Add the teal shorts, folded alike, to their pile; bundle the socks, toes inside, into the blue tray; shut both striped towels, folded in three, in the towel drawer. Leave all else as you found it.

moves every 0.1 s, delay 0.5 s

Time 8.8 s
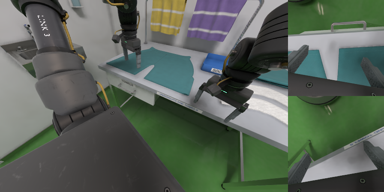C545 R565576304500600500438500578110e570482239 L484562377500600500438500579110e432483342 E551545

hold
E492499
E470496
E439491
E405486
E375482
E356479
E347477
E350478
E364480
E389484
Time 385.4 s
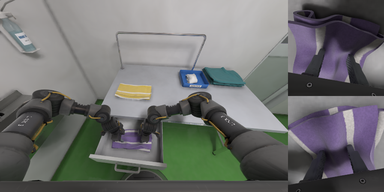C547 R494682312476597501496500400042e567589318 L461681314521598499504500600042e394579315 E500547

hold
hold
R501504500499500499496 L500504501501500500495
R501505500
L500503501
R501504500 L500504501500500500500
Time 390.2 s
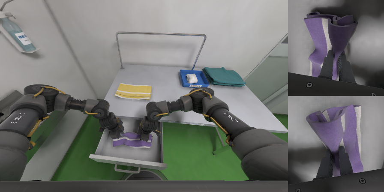C547 R495671310477597502490499401014e567583320 L461671314522598498510500600012e392573316 E500547

R499493479493500501500 L499493478493500500500
R498496477493500500500 L499497477494500501500
R498499479494500500500 L499499479495500501500
R499500483496500500500 L499500484496500500500
R500500491 L499500491
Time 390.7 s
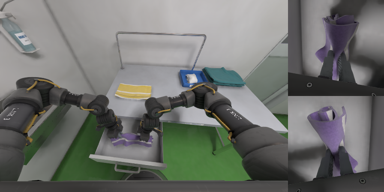C547 R495660303476597493489490401014e568576322 L461660307521597488510510599012e392565318 E500547

hold
L500500500499501500500
hold
hold
hold
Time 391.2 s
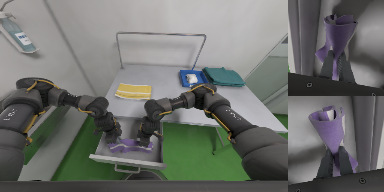C547 R494659294476596486488482402014e567578322 L460659298520596481510517598011e391566317 E500547

hold
hold
hold
hold
hold
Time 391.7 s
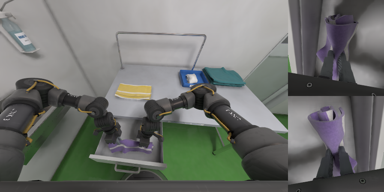C547 R494659294476596486489482402014e567578322 L460659298520596481511517598011e392566317 E500547

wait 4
R500495497497499501500 L500495496497500501500
R500491494494499501500 L500491494495500501500
R500492495493500501500 L500491495493500501500
R500498498493500501500 L500497499493500501500
R501506505 L500505506495500500500
R501512511497500500500 L501512511497500500500
R501514514499500500500 L501514513
R501513514 L501514514500500500500
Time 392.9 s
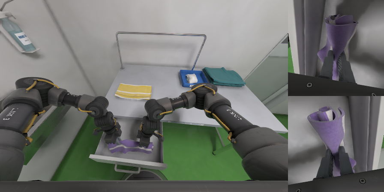C547 R494657293475595481490478403013e568578322 L460657297519595477511521597011e392564318 E500547

R502512514501500500500 L501512514501500500500
R502512514 L501511514502500500500e505502502
R502511514502500500500 L501511514502500500500
R502510514502500500500 L501510514502500500500
R501508511 L501508512
